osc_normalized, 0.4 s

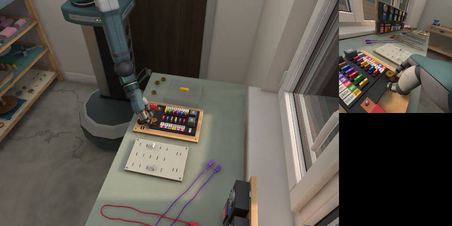R 506 430 745, -7 47 -88, 99 16 0, 14, tips 15 29 124, 15 72 126, 6 43 74. Base. Camera 1184 658 1533, -67 -14 -73, -20 98 -1

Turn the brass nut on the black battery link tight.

[0.130, 0.234, -0.004, -0.001, 0.008, 0.038, 0.76, 0.000, 0.000, 0.000, 0.000, -0.002, -0.001, 0.000, 0.000, 0.000, -0.002, 0.000, 0.001]
